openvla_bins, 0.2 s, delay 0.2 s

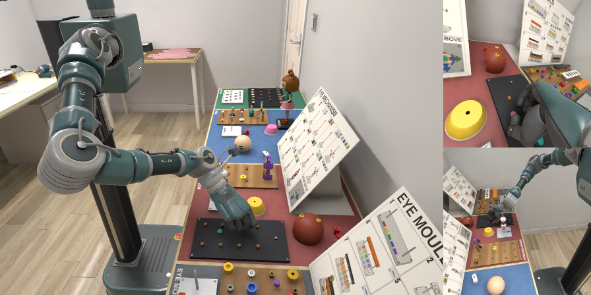R 65 218 791, 25 77 59, 61 35 -71, 9, tips 18 30 106, 18 65 108, 6 44 74, -10 40 66, -22 39 60. Base. Camera 615, -4 -85 -52

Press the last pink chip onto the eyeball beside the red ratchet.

128 130 129 128 128 128 24 128 128 128 128 127 128 128 128 128 128 128 128 128 128 128 128 128 128
